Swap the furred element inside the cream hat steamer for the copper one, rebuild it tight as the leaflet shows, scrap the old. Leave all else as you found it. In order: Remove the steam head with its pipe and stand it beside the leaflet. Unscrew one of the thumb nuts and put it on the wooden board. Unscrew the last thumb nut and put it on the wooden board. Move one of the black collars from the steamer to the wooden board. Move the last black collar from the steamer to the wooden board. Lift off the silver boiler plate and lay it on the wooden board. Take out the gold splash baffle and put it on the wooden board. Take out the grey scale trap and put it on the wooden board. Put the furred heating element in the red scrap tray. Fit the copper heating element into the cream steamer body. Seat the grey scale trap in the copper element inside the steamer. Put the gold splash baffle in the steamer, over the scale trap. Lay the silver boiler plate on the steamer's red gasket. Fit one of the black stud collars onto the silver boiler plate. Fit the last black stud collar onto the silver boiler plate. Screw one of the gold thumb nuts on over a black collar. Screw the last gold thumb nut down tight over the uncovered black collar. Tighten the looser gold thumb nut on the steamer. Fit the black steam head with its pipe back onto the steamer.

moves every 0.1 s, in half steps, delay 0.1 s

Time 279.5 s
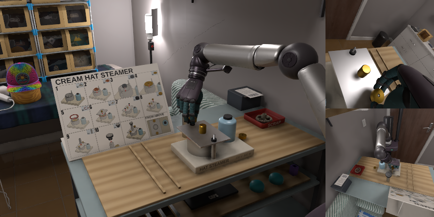C524 R523614489500600500450500414022t515528624i524564625m507566625r490540565l479539558e590553447

R502498499500512500500t501517495r500500497l501501497
R502498499500552500500r500500497
R502496499500594500500r500500497l500500498e545426442
R502496499500622500500r500500497l500500498
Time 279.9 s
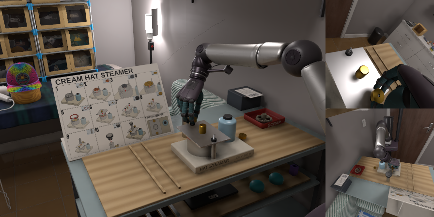C524 R523614489500600500436500423021t515528624i524564625m506565625r490540561l479540555e591551446

R502498499501632502500
R504498500501634502500t501518495r500501497l500501498
R504498500503634501500
R504498500502630499500
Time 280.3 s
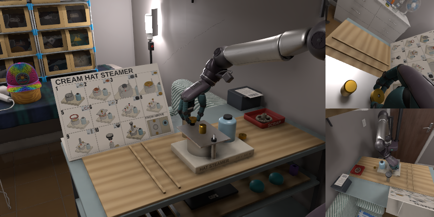C524 R523614489500600499401500489021t515528624i524563625m506565625r490541558l479540553e599536431

R504498500502624499500r500501499l500501499
R503498501503614501500
R502498499503604501500
R502498499503598501500m500491497r499501499l500501499
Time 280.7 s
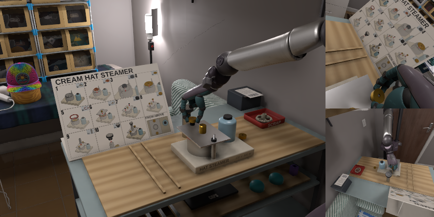C524 R523614489500600499418501557021t514528624i524564625m506565625r490542557l478541552e597528413

R502498499502598499500e424506419
R502498499502600499500
R503498501502606499500
R503498501502618499500
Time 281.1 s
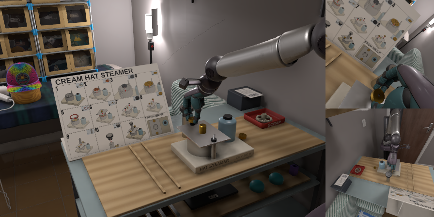C524 R523614489500600499463501593021t514528624i524563625m506565625r490542556l478542551e586528400

R503498501502628499500
R502498499501634497500
R502498499501636497500
R502498499501636497500
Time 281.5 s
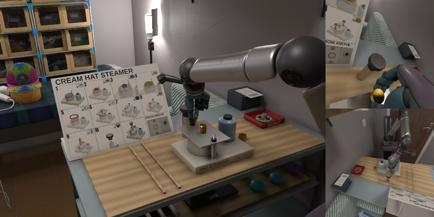C524 R523614489500600500536501593021t514528624i524563625m506565625r490542556l478542551e566538391

R502498499500636500500
R502498499500634500500
R502498499497610499500
R501498497497568499500
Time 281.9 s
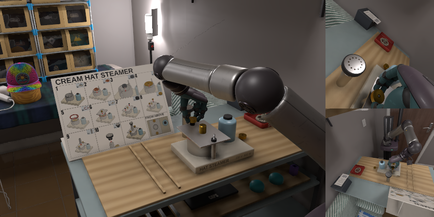C524 R523614489500600501592500540021t513528624i524563625m506565626r490542556l478542551e550556399

hold
hold
hold
hold
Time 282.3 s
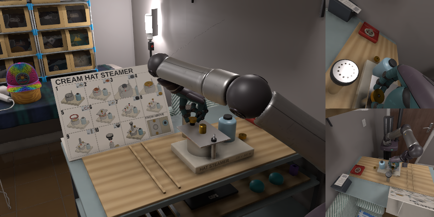C524 R523614489501600501598499520021t514528624i524563626m506565626r490542556l478542551e547562408

Rt502509498i499495499m500495499
Rt500499500i500499500m500499500
Rt500498500i500502500m500502500
Rt500496500i500504500m500504500
R502500499t500496499i500504499m500504499
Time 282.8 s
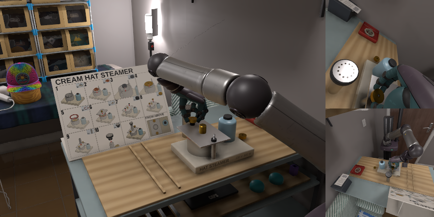C524 R523614489501600501598499520024t514527624i524565626m506567626r490542556l478542551e547562408

Rt500497500
hold
Ri500502500r500499502l500499501
R504498498500476500500t501500500r500498506l501498505
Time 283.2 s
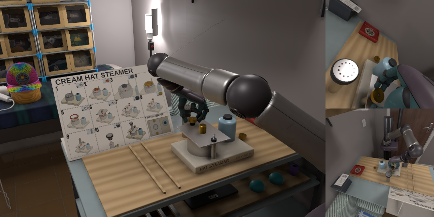C524 R522614489500600500598500520032t514523624i524569625m506571625r490542556l478542551e547562408

R504498498500434500500m500499500l500499503
R503496497500396500500l501498505e538426405
R503498497500374500500r500500502l501499504
R506498498500366500500r500500502l501499504
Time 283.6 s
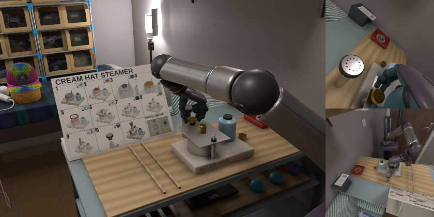C524 R522614489500600500588500548032t515523624i524570625m506570625r490540562l478540555e550556400

R504500498500364500500r500500502l500500502
R504498498503364501500r500500502l500500502
R503500497503364501500r500500502
R505498496503370501500
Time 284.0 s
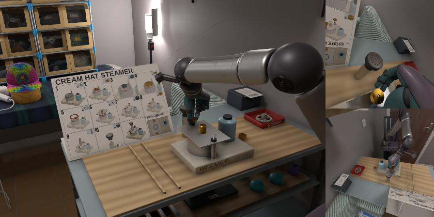C524 R523614489500600499527501596032t515523624i524570625m506570625r490540564l478539559e565539391

R504498498501382502500
R504494498502392504500
R504494500502398504500
R504492500503402503500
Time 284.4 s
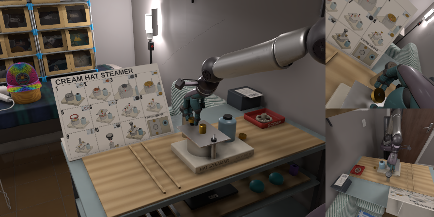C524 R523615488501600498457502590032t515523624i524570625m506570625r490540566l478539560e585529400

R503492501502402504500
R503492501502394504500
R503494503500386504500
R503494503500376504500e518538603
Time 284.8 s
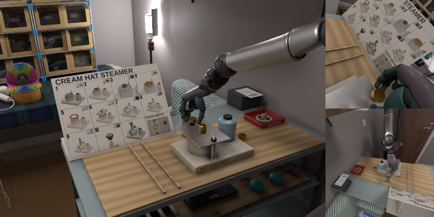C524 R523615488502600500414502552032t515523624i524570625m506570625r490540566l478539560e597528412

R502494504498370505500
R501496502497366503500
R503498501497364503500
R505498502498364501500
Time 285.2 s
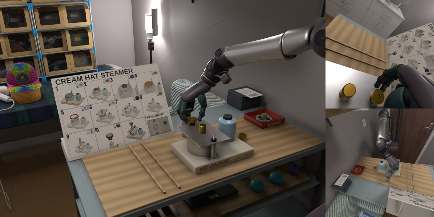C524 R523614489501600501402501480032t515523624i524570625m506570625r490540566l478539560e599536430

R505498502498368501500
R505498502498402501500
R506500499498444501500
hold
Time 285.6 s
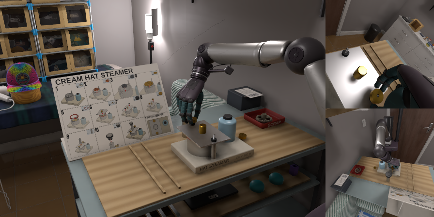C524 R523614489500600501442500419032t515523624i524570625m506570625r490540566l478539560e591551446

hold
hold
hold
Rt500504500i499495500m500495500
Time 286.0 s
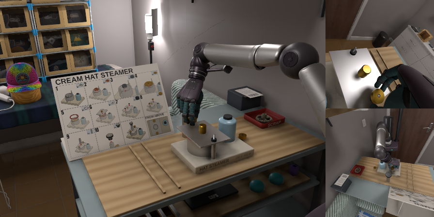C524 R523614489500600500450500413032t515523624i524570625m506570625r490540566l478539560e590553447

hold
Rt500504500m500495500
Rt500504500i500495500m500500499
Rt500499500
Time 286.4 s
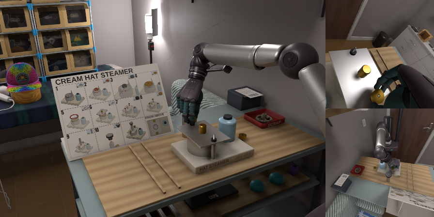C524 R523614489500600500450500413024t515527624i524565626m506567625r490540566l478539560e590553448

Rt500501500i500499500m500498499
Rt501508498i499497499m500494499r500500499l501500498
Rt501514497i499495498m500492498r500500497l501500497
R503498501500516500500
R502498499500556500500i499494498m500492498r500500497l501500497
R502498499500598500500t501512497i499493498r500500497
R502498499500624500500t501513496m499491497l501500498e550408413
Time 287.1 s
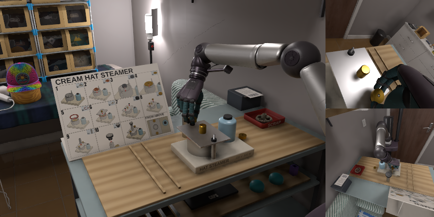C524 R523614489500600500441500419022t515528624i524565625m507565625r490540563l479539557e592551446

R502498499500632500500t501514496r500500497l500500498
R503500501501634502500t501515496i499493498l500500498
R503498501501632502500t501516496r500501497l500500498
R504498500503628501500t501517495i499493498m500491497l500501498
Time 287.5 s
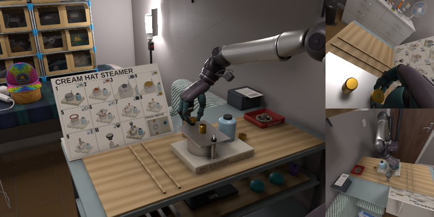C524 R523614489501600499402501481021t515528624i524564625m506565625r490540559l479539554e599536430

R504500500502620499500t501518495i499492498r500501498
R504500500503612501500r500501498l500501499
R504500500503604501500r500501499l500501499
R502500499503598501500
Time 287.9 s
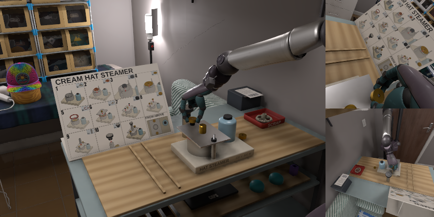C524 R523614489501600499414501551021t515529624i524564625m507565625r490541557l478540552e598528413

R502500499502596499500t501517495m499489496r499502499l500501499
R502500499502596499500
R503500501501602497500e399532426
R503500501501614497500
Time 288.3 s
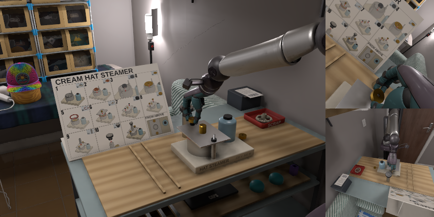C524 R523614489499600499456500590021t515529624i524564625m506565625r490543556l478542551e587528400

R503498501501626497500
R503498501501632497500
R502498499501636497500
R502498499501636497500
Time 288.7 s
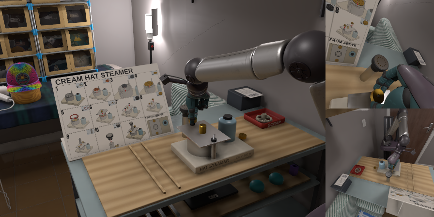C524 R523614489499600499524501597021t515528624i524563625m506564625r489543556l478542551e567538391

R502498499500636496500
R501500497498634496500
R501500497498614496500
R501500497497572499500
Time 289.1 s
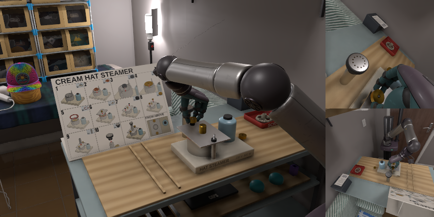C524 R523614489499600501587500550021t514528624i524563625m506565625r489543556l478542551e550555399

R501500497497534499500
hold
hold
hold
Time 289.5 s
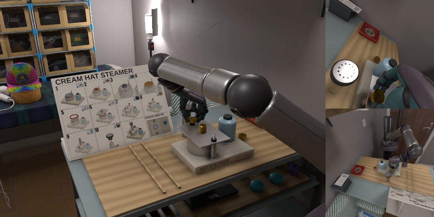C524 R523614489500600501598500520021t514528624i524563625m506565625r489543556l478542551e547562408

Rt503515496i499495498m500492497
Rt501506499i499498500m500497499
Rt500499500i500501500m500501500
Rt499497500i500502500m500503500
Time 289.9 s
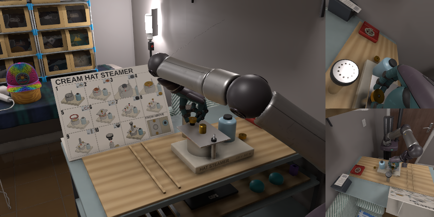C524 R523614489500600500598500520022t514528624i524564625m506565626r489543556l478542551e547562408

Rt500495500i500504500m500504500
Rt500496500
R504498498i500502500
Ri500502500r500499501l500499501
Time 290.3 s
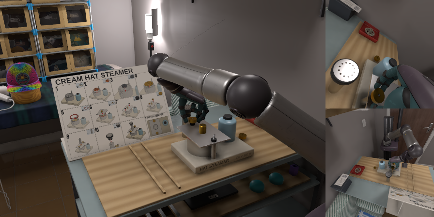C524 R522614489500600500598500520030t514524624i524568626m506570626r489543556l478542551e547563408

R504498498500494500500r500499502
R504498498500460500500t501500500r500498506l501498505
R504498498500418500500r500499504l501499503
R506496498500384500500t501501500r501497504l501499503
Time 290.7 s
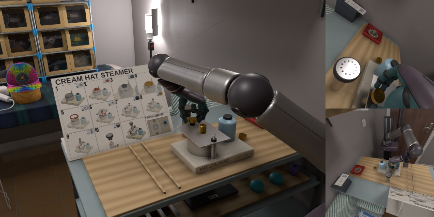C524 R522614489500600500595500532032t514523624i524570626m506570626r490541560l478540554e547561407

R506496498500370500500r500499505l501499504
R506498498500366500500
R504500498503364501500l500500504
R504500498503364501500l500500501
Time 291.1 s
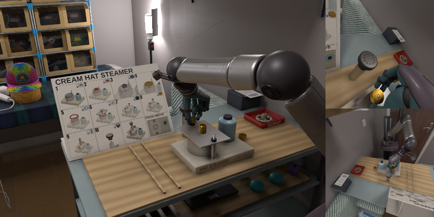C524 R523614489500600499548501588031t515524624i524570626m506570626r490540565l479539558e558545393

R503500497503364501500r500500501l500500501
R504498498503374501500
R504496498502386504500
R504494498502396504500
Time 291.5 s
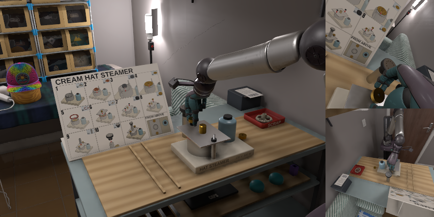C524 R523615489501600499466502594031t515524624i524570626m506570626r490540566l478539560e583529398

R503492501502400504500
R503492501503402503500
R503492503502398504500
R503492501502392504500e541516587
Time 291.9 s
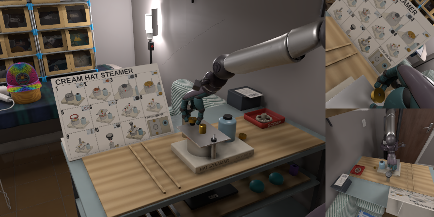C524 R523615488502600500419501559031t515524624i524570626m506570626r490540566l478539560e596528411

R503494501500382504500
R501496502500374504500
R503496503497368503500
R503496503497366503500
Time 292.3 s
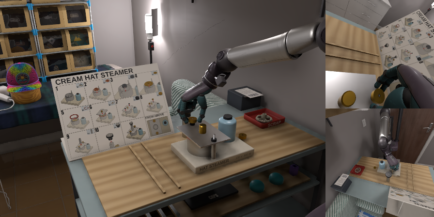C524 R523614489501600501400501501031t515524624i524570626m506570626r490540566l478539560e600531423

R505496502497364503500
R505498502498364501500
R505498502498378501500
R504500500498418501500
